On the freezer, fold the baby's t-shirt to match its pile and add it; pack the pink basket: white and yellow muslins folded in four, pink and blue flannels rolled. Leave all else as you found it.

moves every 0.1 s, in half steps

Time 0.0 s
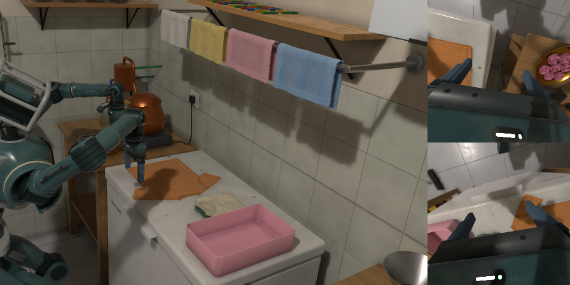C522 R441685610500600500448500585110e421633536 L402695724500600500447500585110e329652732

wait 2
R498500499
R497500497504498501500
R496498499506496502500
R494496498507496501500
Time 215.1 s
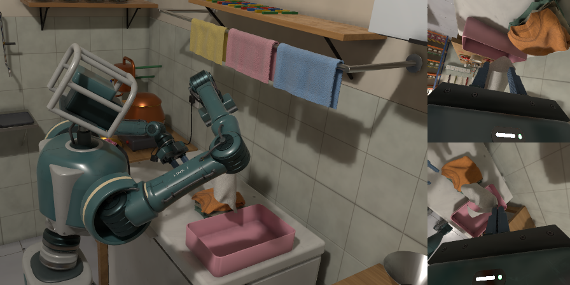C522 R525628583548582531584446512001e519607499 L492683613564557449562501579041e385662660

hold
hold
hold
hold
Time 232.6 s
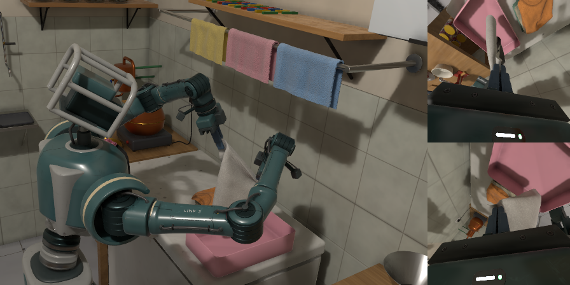C522 R550661573484578560465553422001e530641475 L517634570542590509529477593002e454615620

R493508496508514522500 L504482511511522499500
R494508495508514522500 L504482511513520497500
R494508495506514521500 L505480512513520497500
R493508496506514521500 L505480512513520497500
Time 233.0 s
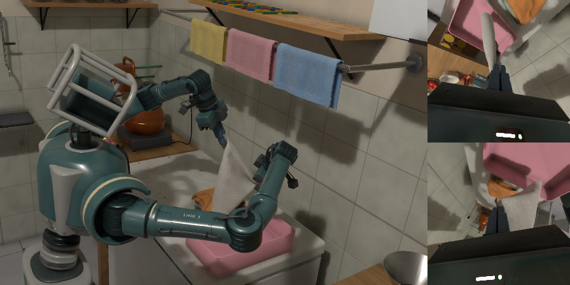C522 R548662572478571567449550430001e530644471 L519631573544589511543468585002e453613620

R491510495508514522500 L504482511510520498500
R491510495508516522500 L504482511510520498500
R491508495506516521500 L505482512513520497500
R491508495506514521500 L505482512513520497500
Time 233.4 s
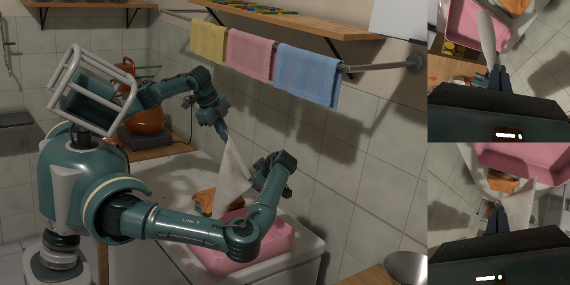C522 R546662571474562574433544440001e529648466 L520628575546588512555461574002e452612621

R489510494508514522500 L507482511513520497500e490488502
R488510495508514522500 L508482512511520499500
R488508495506514521500 L508482512511520499500
R488508495506514521500 L508482512511520496500
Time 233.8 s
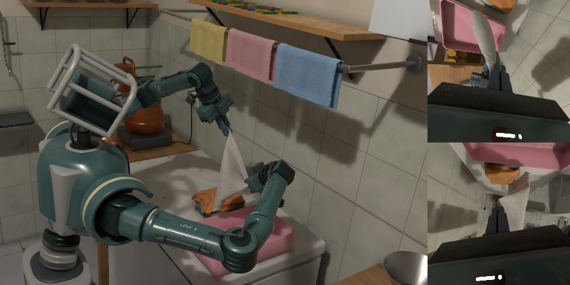C522 R543662570473552581421536450001e527651461 L522625578548587513565454561002e451611621

R487510497508514522500 L507482514511520496500
R487508497506514521500 L505482512510520498500
R487510494506514521500 L507482511510522498500
R485510496505514522500 L508484512513522497500
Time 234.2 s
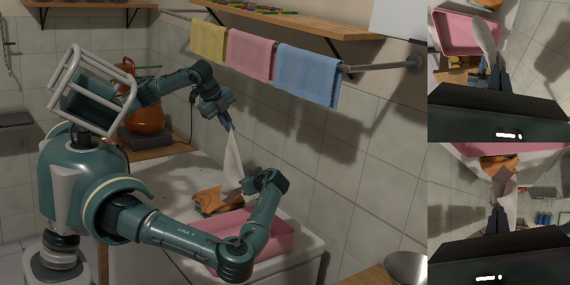C522 R540663569474542587411525461001e524654455 L524623581551585513573449545002e450611622

R485510496505514522500 L508484512513520497500
R485510496506514521500 L510484513511520496500
R484510494508514522500 L511484512511520496500
R483510496507514524500 L510484510510520498500
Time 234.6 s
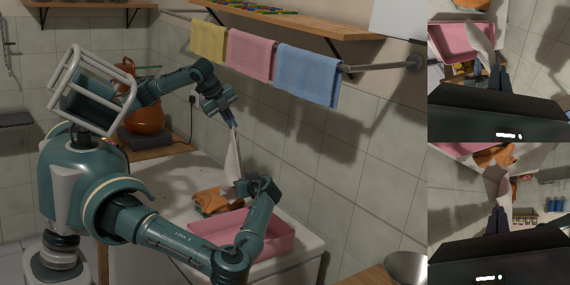C522 R536663568477531592405511472001e522656450 L526621583554583513578445529002e450611623

R483510496505514522500 L510484510510520498500
R484510494505512519500 L510484513510518498500
R490510497503508513500 L505488509507510498500
hold
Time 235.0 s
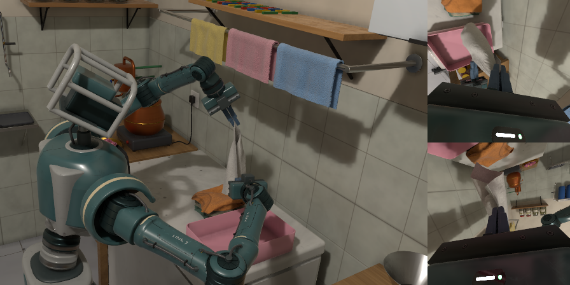C522 R533663568480524595402501480001e519657446 L528620585556582512581443516002e449611623

hold
hold
hold
L499492502498500499500
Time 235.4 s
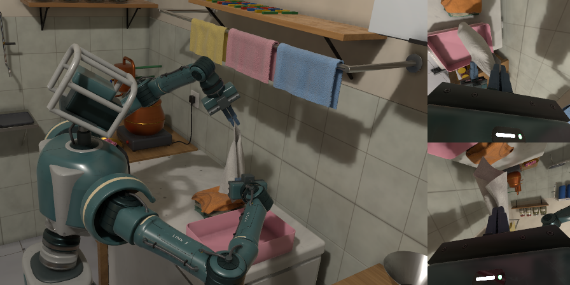C522 R533663568481524595402500480001e519657446 L528620585556582513580443516002e449611623

hold
hold
hold
hold
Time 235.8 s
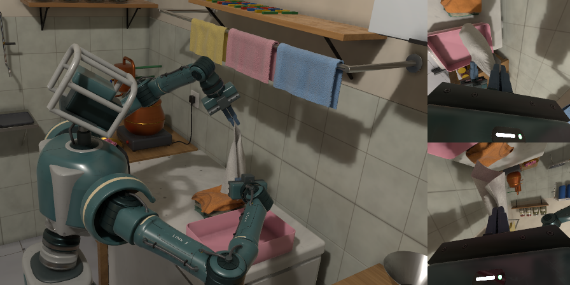C522 R533663568481524595402500480001e519657446 L528620585556582512580443516002e449611623

hold
hold
hold
hold
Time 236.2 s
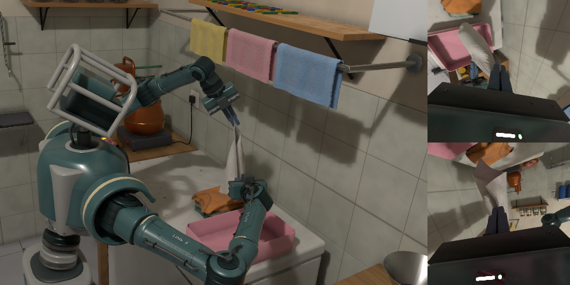C522 R533663568481524595402500480001e519657446 L528620585556582512580443516002e449611623

hold
hold
hold
hold
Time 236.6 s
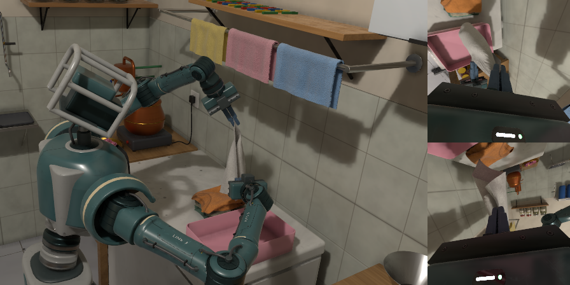C522 R533663568481524595402500480001e519657446 L528620585556582512580443516002e449611623

hold
hold
hold
hold
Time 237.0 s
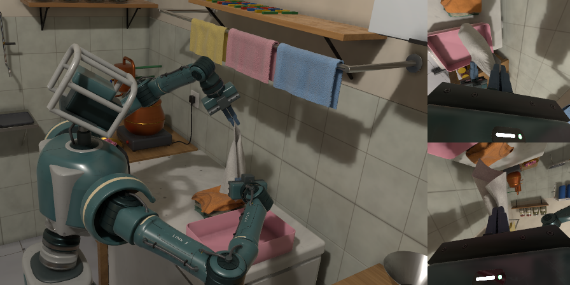C522 R533663568481524595402500480001e519657446 L528620585556582512580443516002e449611623

hold
hold
hold
hold
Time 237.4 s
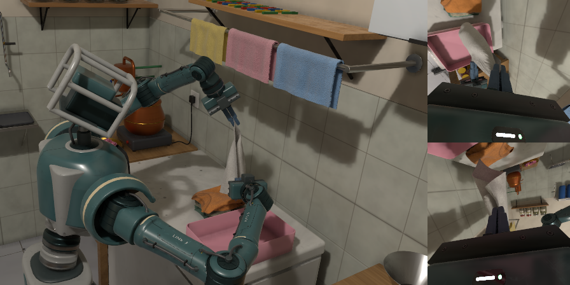C522 R533663568481524595402500480001e519657446 L528620585556582512580443516002e449611623

hold
hold
hold
hold
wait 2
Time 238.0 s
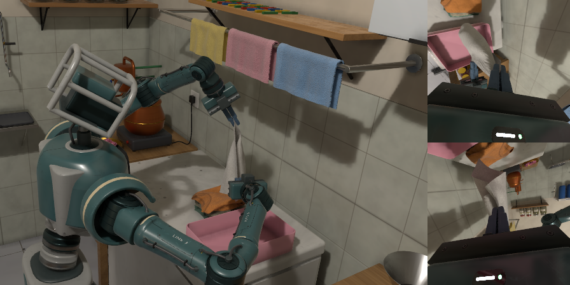C522 R533663568481524595402500480001e519657446 L528620585556582512580443516002e449611623

R501510498496498499508
R501510498496498499516
R500508500
R500508500497500500524
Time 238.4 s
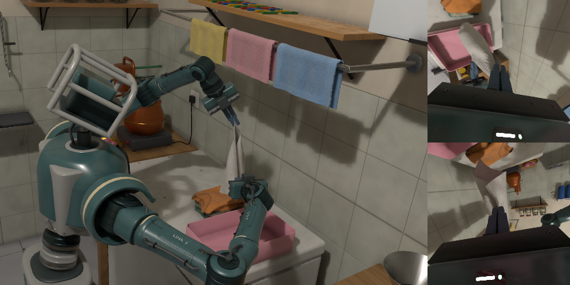C522 R533662568480524595402500479001e519657446 L528620585556582512580443516002e449611623

hold
R501508498496500499533
hold
R501498498498500499518
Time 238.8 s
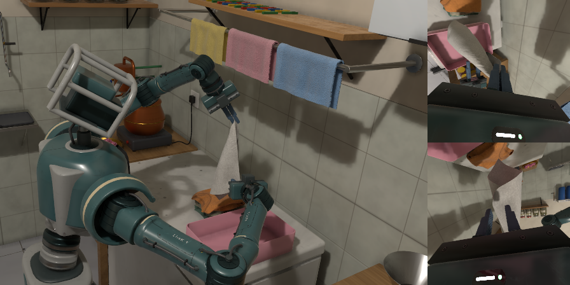C522 R533663568480526595402500480032e519657446 L528619585556582512580442517002e449610623

R503500487
R504502473500500500504
R505504465
R507506467
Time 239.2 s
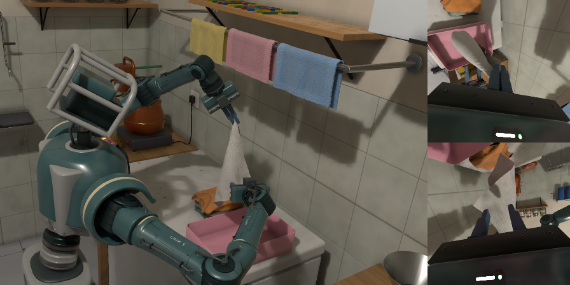C522 R534664562480526595402500480040e517656442 L528619585556582512580442517002e449610623

R505512478
R502520491
R503522497
R501524498
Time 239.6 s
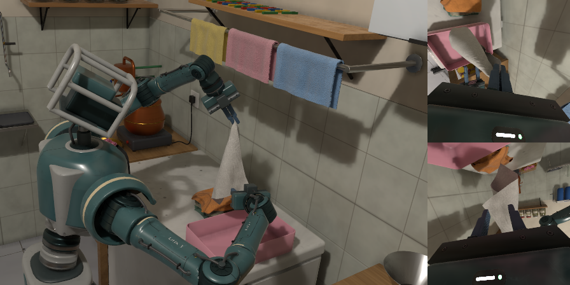C522 R535668560480526595402500480040e515657440 L528619585556582512580443517002e449610623

R500524497
R500522497
R501512498
R501504498
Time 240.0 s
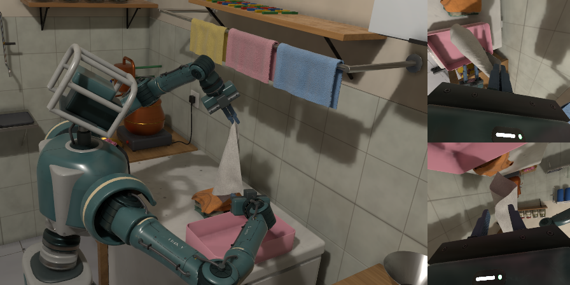C522 R535672559480526595402500480040e514658439 L528619585556582512580443517002e449610623

hold
hold
hold
hold
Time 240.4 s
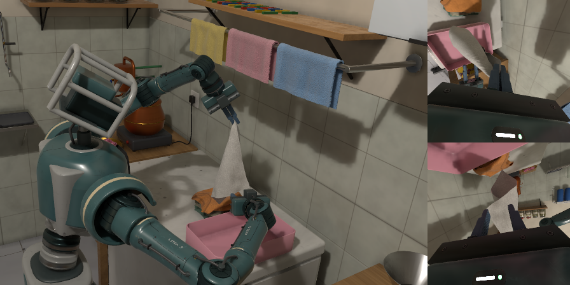C522 R535672559480526594402500480040e514658439 L528619585556582512580443517002e449610623

hold
hold
hold
hold
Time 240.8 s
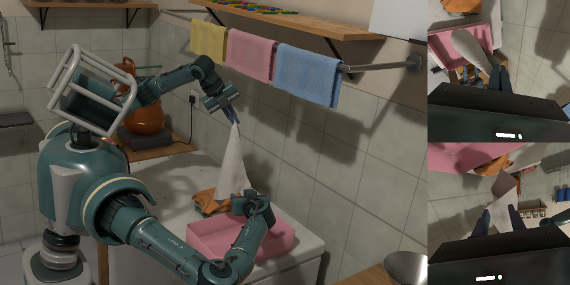C522 R535672559480526594402500480040e514658439 L528619585556582512580443517002e449610623

hold
hold
hold
hold
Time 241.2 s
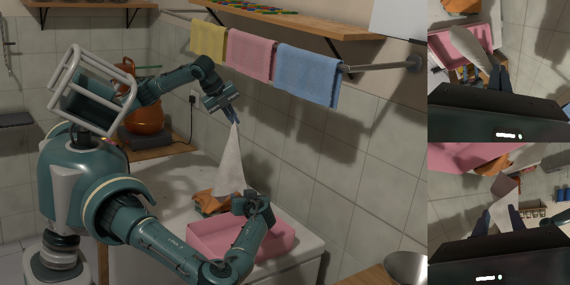C522 R535672559480526594402500480040e514658439 L528619585556582512580443517002e449610623

hold
hold
hold
hold
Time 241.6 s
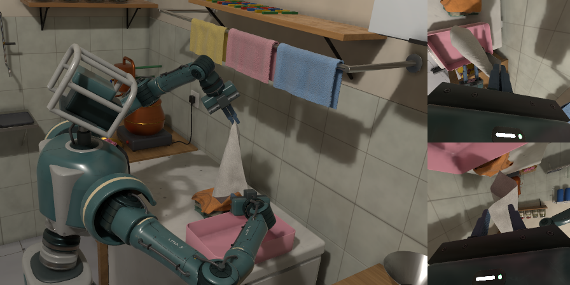C522 R535672559480526594402500480040e514658439 L528619585556582512580443517002e449610623

hold
hold
hold
hold
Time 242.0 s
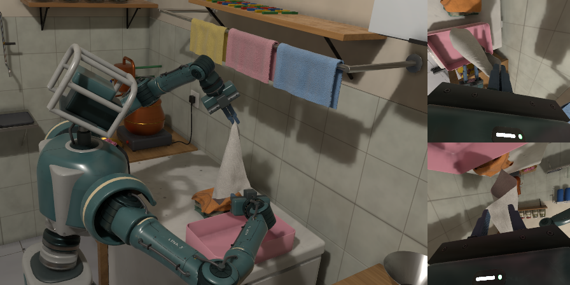C522 R535672559480526594402500480040e514658439 L528619585556582512580443517002e449610623

hold
hold
hold
hold
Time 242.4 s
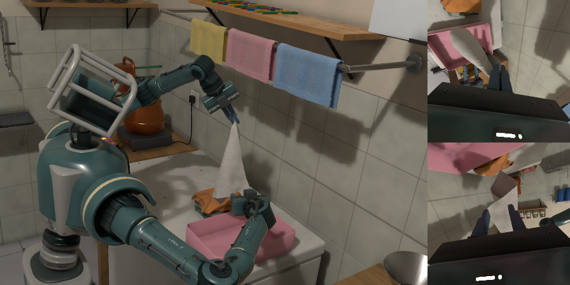C522 R535672559480526594402500480040e514658439 L528619585556582512580443517002e449610623

hold
hold
hold
hold
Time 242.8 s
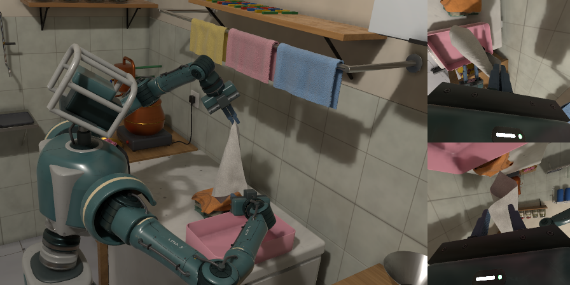C522 R535672559480526594402500480040e514658439 L528619585556582512580443517002e449610623

hold
hold
hold
hold
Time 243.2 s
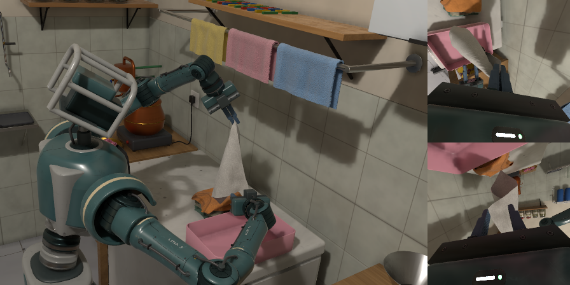C522 R535672559480526594402500480040e514658439 L528619585556582512580443517002e449610623

hold
hold
hold
hold
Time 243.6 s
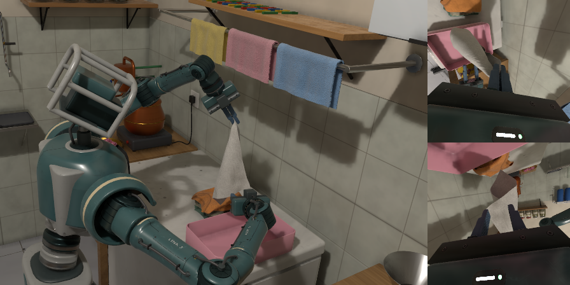C522 R535672559480526594402500480040e514658439 L528619585556582512580443517002e449610623

hold
hold
R503500500500492500500 L500500500500506500500
R507498498500486500503 L500500500500510500500
R510498498500484500500 L500500500500512500500
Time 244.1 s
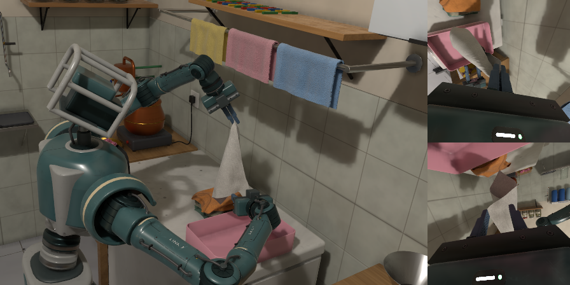C522 R536672559475526593403500475043e515659441 L528619585557582510581442514002e449611624

R508496499501484498500 L501500498500512500500
R508496499501484498500 L501500498500512500500
R510498498500484500500 L500500500500512500500
R510498498500484500500 L498500499500512500500
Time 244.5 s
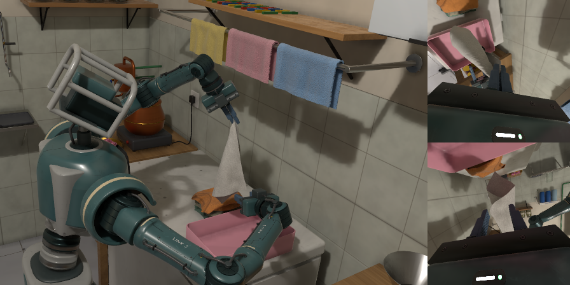C522 R538671558463526589408501461043e518661446 L528619585557582504582443506002e449612626

R507498498500484500503 L498500499500512500500
R507498498500484500500 L500500500500512500500
R510496498500484500500 L500500500500512500500
R510496498500484500500 L500500500500512500500e495498506
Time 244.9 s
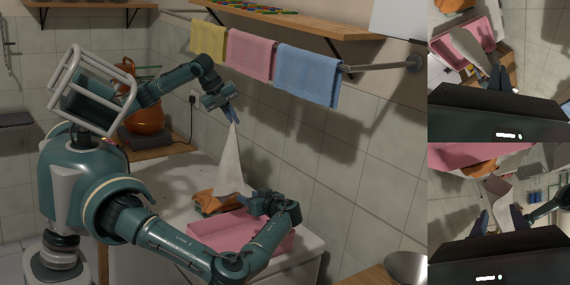C522 R540670558452526584413501450046e521662451 L528619585557582499582443498002e448614627

R507498498500484500500 L500500497500512500500
R507498498500484500500 L500498497500510500500
R510498498500484500503 L500500500500510500500
R510498498500484500500 L500500500500512500500
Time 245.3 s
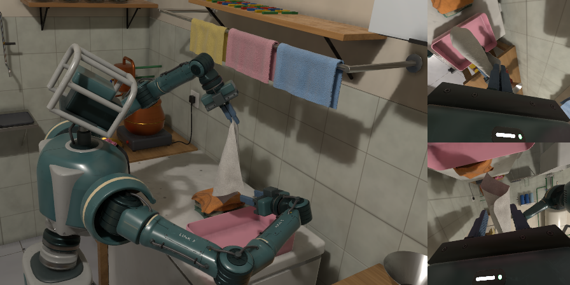C522 R542670557443526578419501441049e524662458 L528619584557582495582443493002e448614628

R508498499500484500500 L500500500500512500500
R507498498500484500500 L500500500500512500500
R507498498500484500503 L500500500500512500500
R508498499500484500500 L500500500500512500500
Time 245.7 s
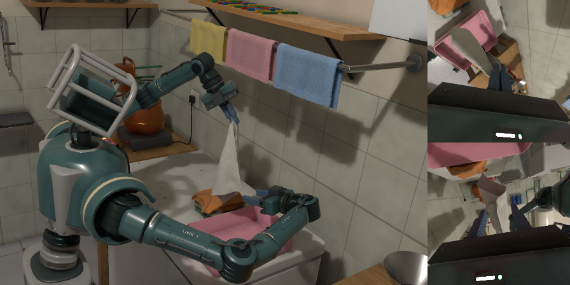C522 R543669557433525570428501430052e527662465 L528619584556582489580443484002e448615629

R508498499500486500500 L498500499500510500500
R506500499500492500500 L501500498500506500500
R501500498 L501500498
hold
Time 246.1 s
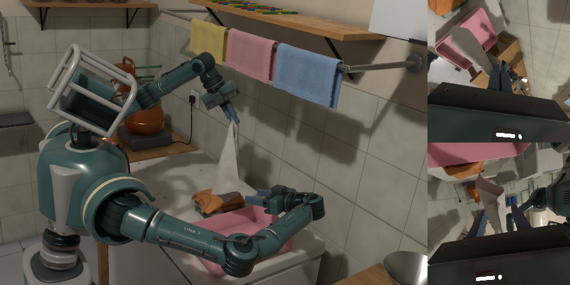C522 R544669557429525566432501427052e528662470 L528619584556582487580443481002e448616629

hold
hold
hold
hold
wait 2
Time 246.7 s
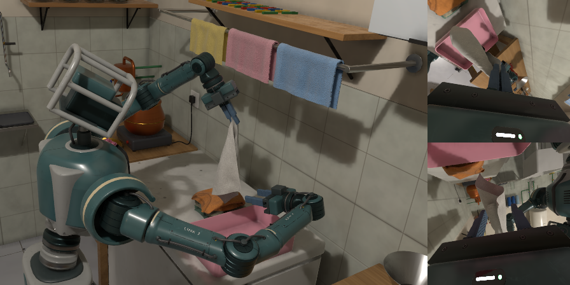C522 R544669557429525566432501427052e528662470 L528619584556582487580443481002e448616629

hold
hold
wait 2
R500500500498500499497
R497496503497502497500
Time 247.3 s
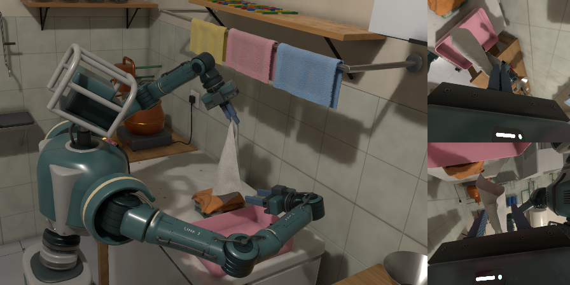C522 R544669557430526566432500427049e528662470 L528619584556582487580443481002e448616629

R492494506494506495500
R491494508492508494500
R491494511492508494495
R490496512494508492500e500482487
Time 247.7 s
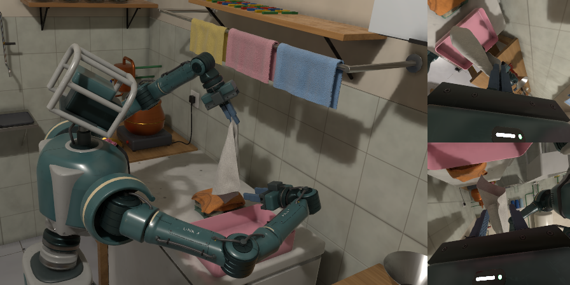C522 R543668559434532568428500431044e528660467 L528619584556582487580443481002e448616629

R489498514494508492500
R489498514492508494500
R487500515492508494496
R485502519494506495500
